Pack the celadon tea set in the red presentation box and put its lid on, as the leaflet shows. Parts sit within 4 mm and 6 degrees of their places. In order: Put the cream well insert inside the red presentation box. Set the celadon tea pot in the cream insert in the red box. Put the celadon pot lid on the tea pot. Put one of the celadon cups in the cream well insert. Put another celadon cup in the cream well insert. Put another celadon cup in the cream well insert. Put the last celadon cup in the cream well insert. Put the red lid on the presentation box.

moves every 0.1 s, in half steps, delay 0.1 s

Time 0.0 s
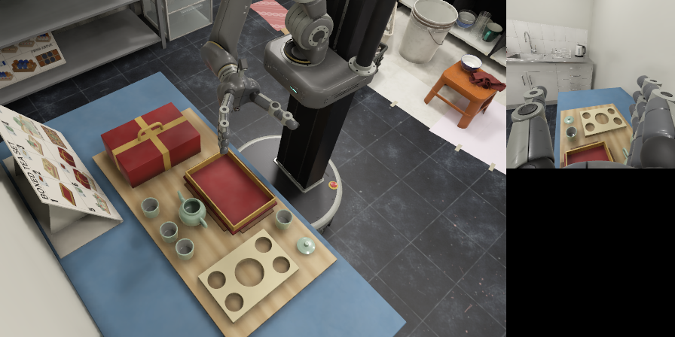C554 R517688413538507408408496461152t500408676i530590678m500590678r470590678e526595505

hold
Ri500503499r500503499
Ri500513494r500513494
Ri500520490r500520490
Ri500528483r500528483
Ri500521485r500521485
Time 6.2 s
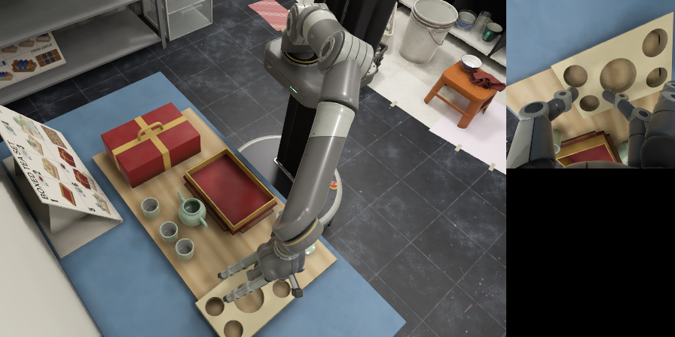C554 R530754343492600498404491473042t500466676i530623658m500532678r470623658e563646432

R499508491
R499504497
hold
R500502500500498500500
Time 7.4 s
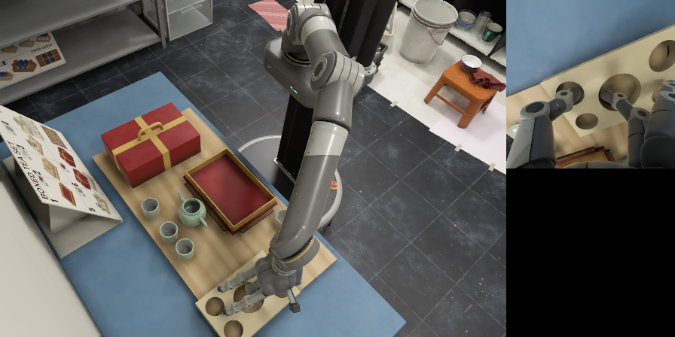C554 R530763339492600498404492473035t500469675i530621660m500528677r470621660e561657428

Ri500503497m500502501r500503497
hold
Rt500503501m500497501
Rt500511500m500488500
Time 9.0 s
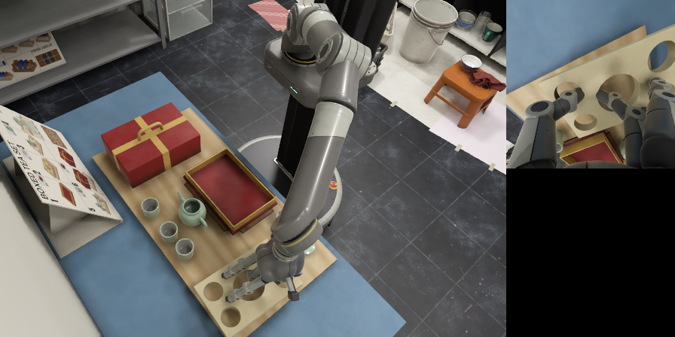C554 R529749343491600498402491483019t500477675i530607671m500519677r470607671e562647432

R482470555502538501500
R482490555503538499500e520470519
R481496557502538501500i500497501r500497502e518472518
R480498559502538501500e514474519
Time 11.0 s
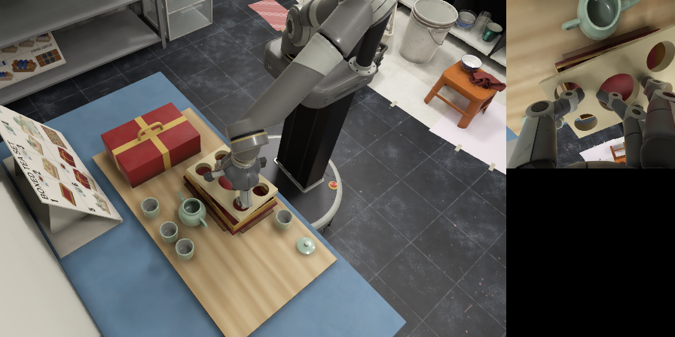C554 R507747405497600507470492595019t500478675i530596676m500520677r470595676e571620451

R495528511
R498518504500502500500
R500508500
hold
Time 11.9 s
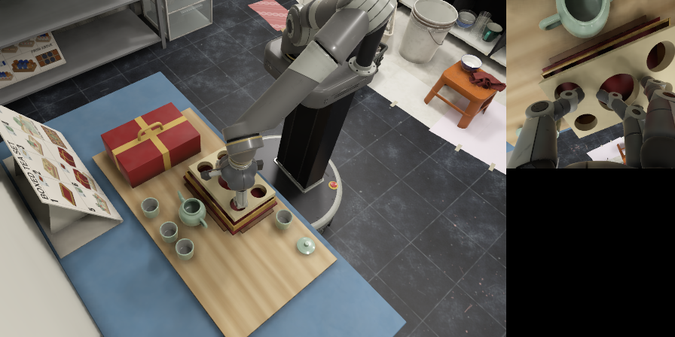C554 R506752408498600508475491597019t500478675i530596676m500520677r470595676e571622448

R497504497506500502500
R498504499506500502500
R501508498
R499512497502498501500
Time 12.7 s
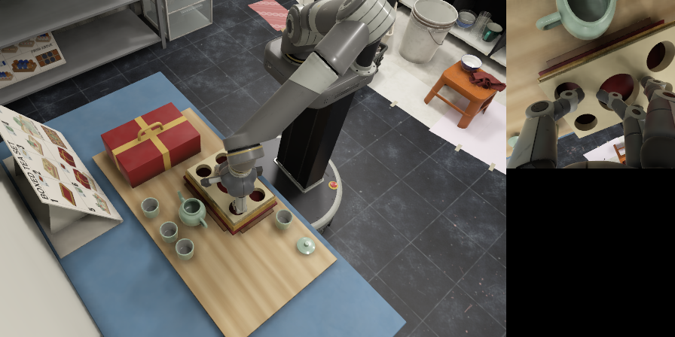C554 R506756407496599512474487596019t500478675i530596676m500520677r470595676e571627445

R500500500
hold
R500502500
R500510500
R499520502
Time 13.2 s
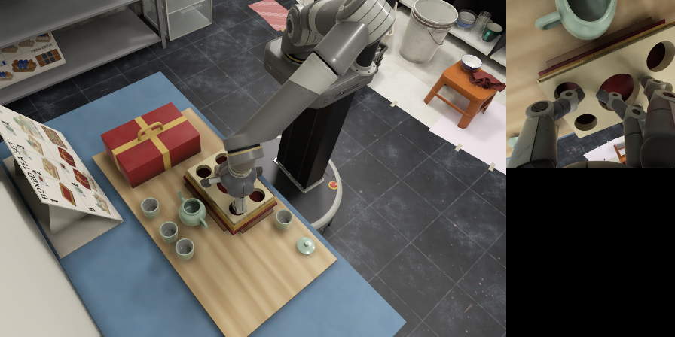C554 R506757407496599512474487596019t500478675i530596676m500520677r470595676e571627444

R499524502
R500522500
R500512500
hold
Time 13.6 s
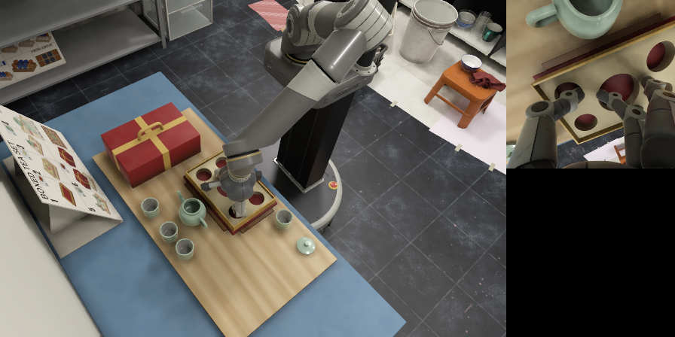C554 R506761407496599512474487596019t500478675i530595676m500520678r470595676e570630442

hold
Rt500510497m500483494
Rt500500499m500499500
Rt500498500m500501500
Rt500497500m500502500
Rt500496500m500503499
Rt500493501i500508496m500506500r500506497
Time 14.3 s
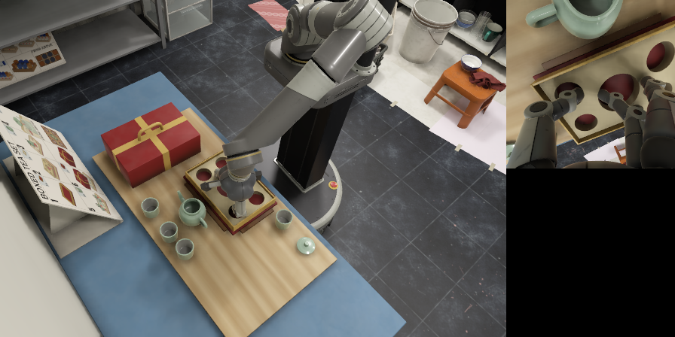C554 R506761407496599512474487596023t500476674i530595676m500523678r470595676e570630442

Rt500491502i500517491m500506500r500520489
Rt500490502i500522486m500504500r500521488
Rt500490502r500519487
Rt500489502i500513490r500512491
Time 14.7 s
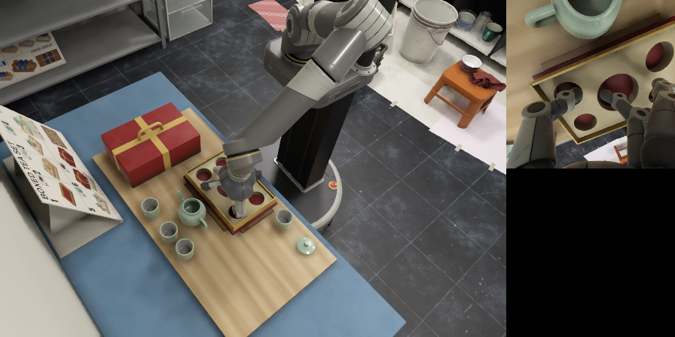C554 R506761407496599512474487596032t500473674i530613666m500528678r470613666e570630442

Rr500509493
Rt500490502i500506495
Rt500491503
Rt500491503
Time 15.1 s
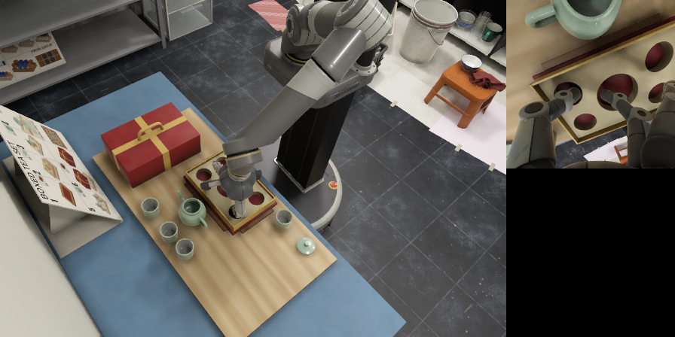C554 R506761407496599512474487596036t500469675i530623658m500528678r470624657e570629443

Rt500491503
hold
R503494499
R503472499
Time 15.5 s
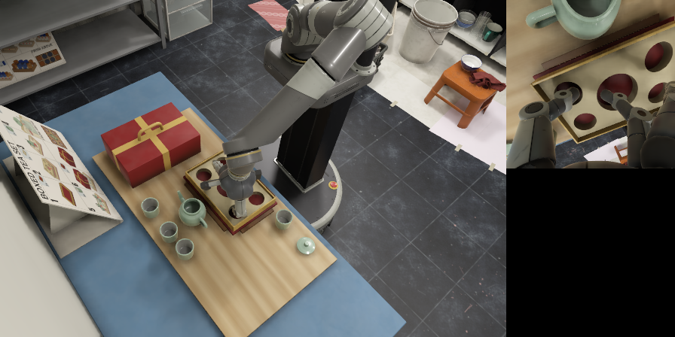C554 R506761407496599512474488596039t500467676i530624657m500528678r470624657e570629443

R491454494500502506500t500488500m500510500
R473446491494504515500t500490499m500516501
R458454485493506523500t500494498m500514500
R449468481491508529500
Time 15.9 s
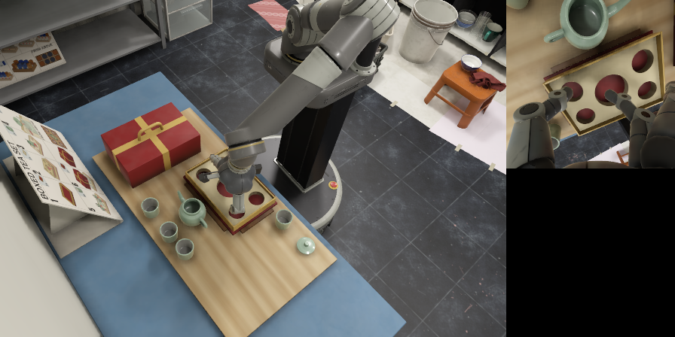C554 R502751405489599509477488597062t500454677i530624657m500539678r470624657e573625446

R446480480490510530500
R446484480490510530500
R446486480491508533500
R446490480491508533500
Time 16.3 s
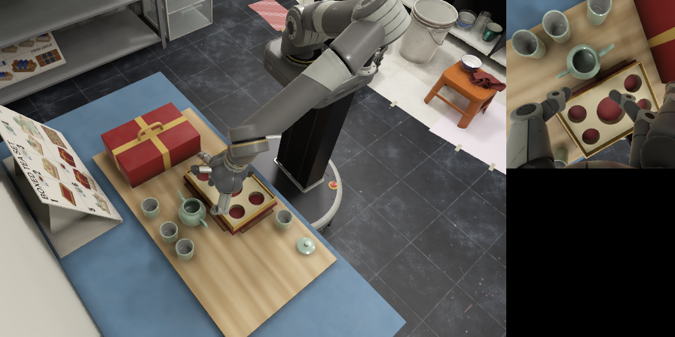C554 R489746401468595504486491599067t500454676i530624657m500544678r470624657e580628446

R452492480491508529500
R459496483492506525500
R470500490494504519500
R481504494495502511500
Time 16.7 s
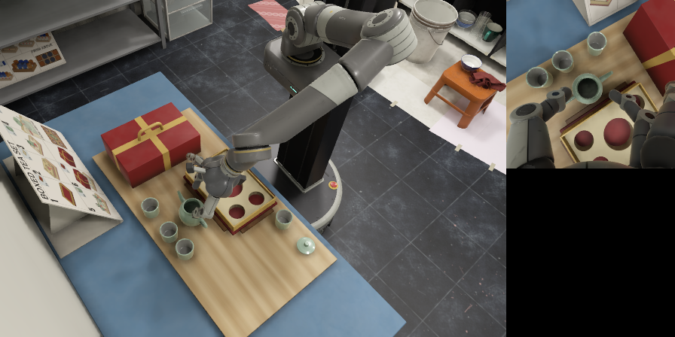C554 R479745397450587501493495600067t500454676i530624657m500544678r470624657e587637442

R490504498497500507500
R496506500
hold
hold
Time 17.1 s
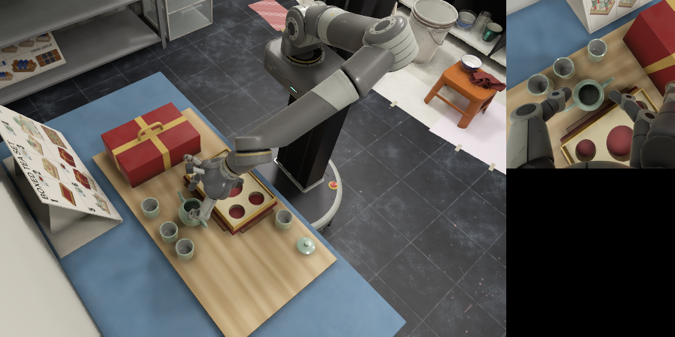C554 R477746396446584500494497600067t500454676i530624657m500544678r470624657e589641441

hold
R500516500
R500532500500502500500
R498534499
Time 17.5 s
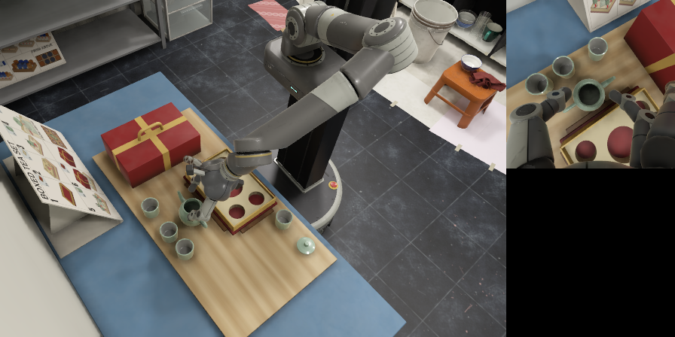C554 R477748396446584500494497600067t500454676i530624657m500544678r470624657e589641440

R500526500
R501514503
R499504502
hold
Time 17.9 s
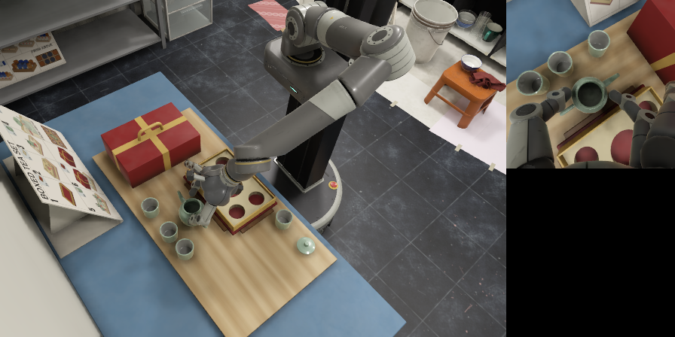C554 R477753396446584500495497600067t500454676i530624657m500544678r470624657e589645438

hold
Rt500508500m500492500
Rt500512500m500488500
Rt500512500m500488500
Rt500503500i500500501m500496500
Rt500509498i500495504m500486496r500497502
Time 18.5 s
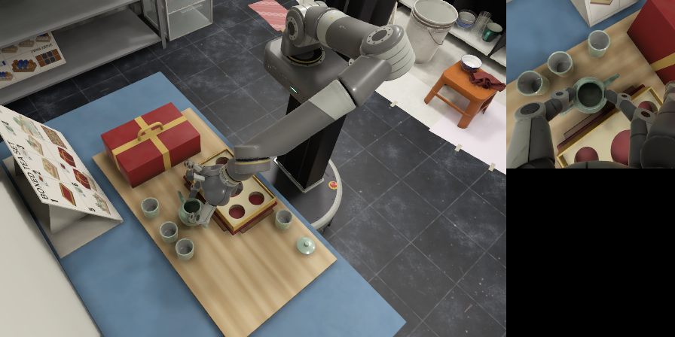C554 R477753396446584500495497600050t500462676i530624657m500535678r470624657e589645438

Rt500517495i500493506m500473491r500494505
Rt500522493i500490508m500467488r500493506
Ri500494505r500492506
R500496500t500523494i500496503m500467489r500492506
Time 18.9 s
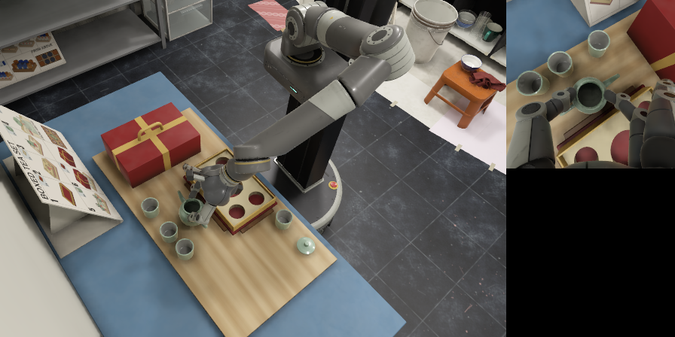C554 R477753396446584500495497600047t500463675i530614666m500533677r470619661e588645438

R500488500t500522494i500498501r500492506
R502472501500498500500i500498502r500492505
R503452503500494500500i500497502m500466488r500492505
R510442508500486500500
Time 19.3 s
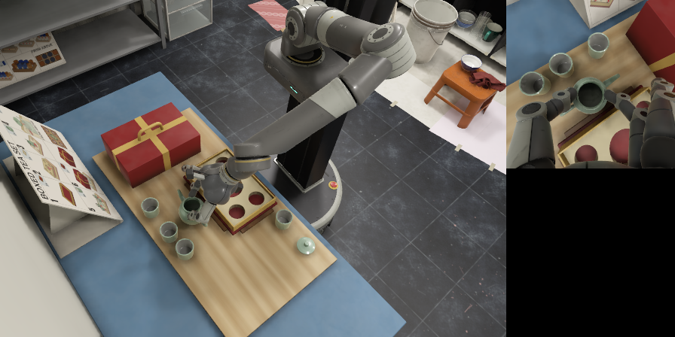C554 R477750396446584500494496600046t500464675i530610669m500534678r470610669e589643439

R515444517500476500500i500498501r500493504
R519460523500468500500
R521480524500464500500
R519494523500464500500t500521494m500467488r500497501
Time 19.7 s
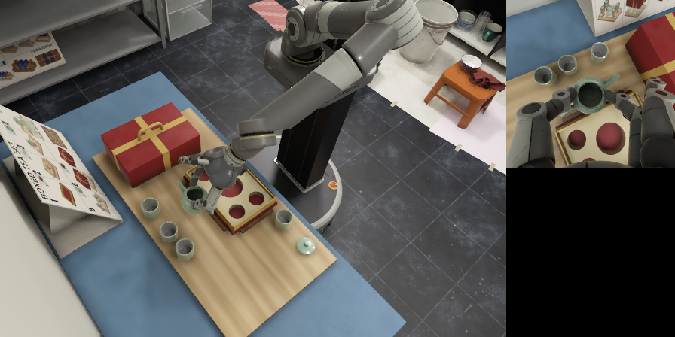C554 R480739399447584490477497597046t500464675i530604673m500534678r470601674e588628449

R519500523501466498500
R521502524501466498500r500497501
R521504524500464500500r500496501
R520502521500466500500
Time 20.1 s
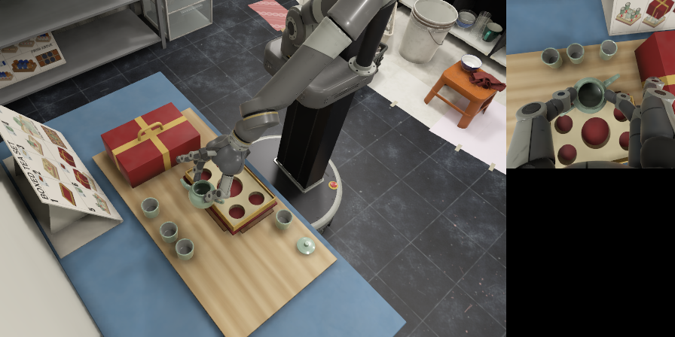C554 R484739404452584477451496587046t500464675i530603674m500534678r470598675e576611461

R518500520501468498500
R517502518499470497500
R515500517499472497500
R513500516501474498500
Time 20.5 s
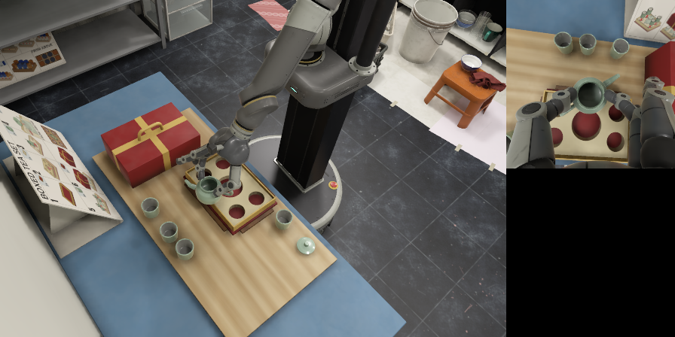C554 R489739408459584465431496572046t500464675i530603674m500534678r470594676e558601473

R516500515501474498500e444484542
R515500517499474497500e447488541
R513500516498476499500e449490540
R513502516498476499500e452494539
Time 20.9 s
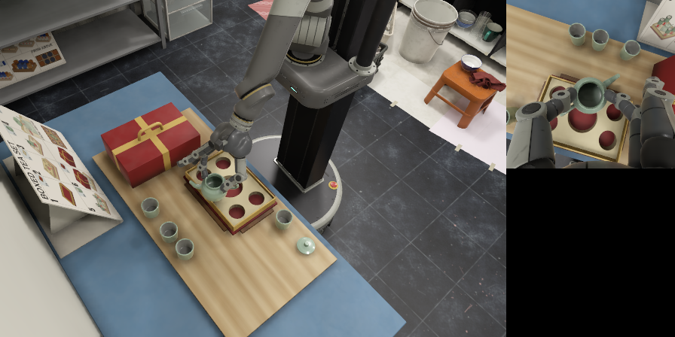C554 R492740411467584458417496556046t500464675i530603674m500534678r470594676e546597482

R514502514501474498500e454496538
R514502514501474498500e457496537
R515502517501474498500e460498535
R517504518501472498500e460500535
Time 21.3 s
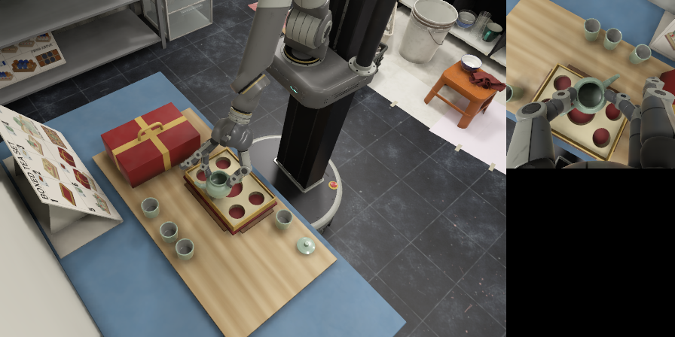C554 R495740414476584452408496539046t500464675i530603674m500534678r470594676e537596490

R515504517499470497500e458502535
R514504519499468497500e456504534
R518508520501468498500e457506532
R517510518500470500500
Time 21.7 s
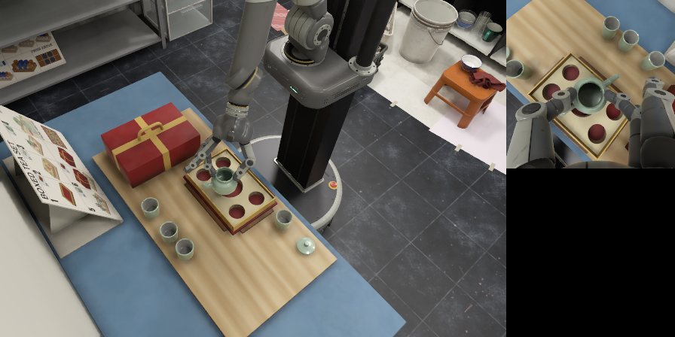C554 R498740418488584448402496517046t500464675i530603674m500534678r470594676e528596498

R514512514498474499500
R509514510501484498500
R504514506501492498500
R502510501
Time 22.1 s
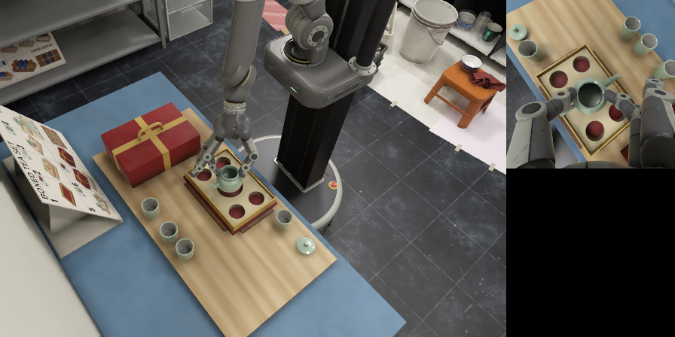C554 R502743421498584446400496499046t500464675i530603674m500534678r470594676e521598502

R502508501500498500500
hold
hold
R500500500
